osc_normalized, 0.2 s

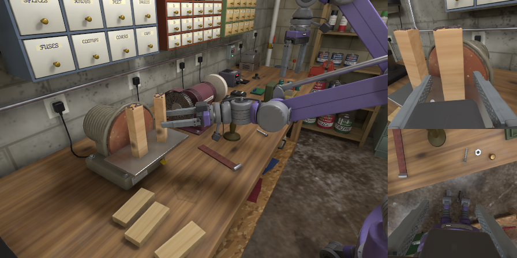R 408 71 331, 0 0 -100, 0 -100 0, 80. L 533 517 218, 61 78 -14, 79 -62 0, 70. Camera -43 828 543, 71 -51 -49, -58 -81 1

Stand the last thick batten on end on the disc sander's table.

[0.000, 0.000, 0.000, 0.000, 0.000, 0.000, -1.00, -0.134, -0.171, 0.114, 0.000, 0.000, 0.000, -0.76]
